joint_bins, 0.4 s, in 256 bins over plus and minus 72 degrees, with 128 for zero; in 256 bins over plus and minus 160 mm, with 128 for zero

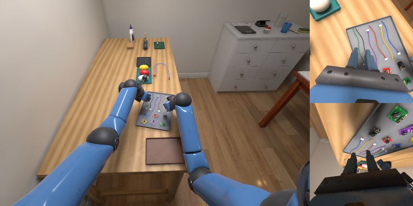R joints 0 22 99 3 -81 -22, 681 -204 78, 63 6 -77, -32 93 -19, 30. L joints -20 56 35 14 -59 145, 780 -88 63, 44 -38 -81, -75 -65 -10, 22. Torso joints 580. Camera 110 -15 707, 69 -13 -72, -18 -98 0

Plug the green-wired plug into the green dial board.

127 128 127 127 128 124 59 129 117 158 125 104 57 61 128
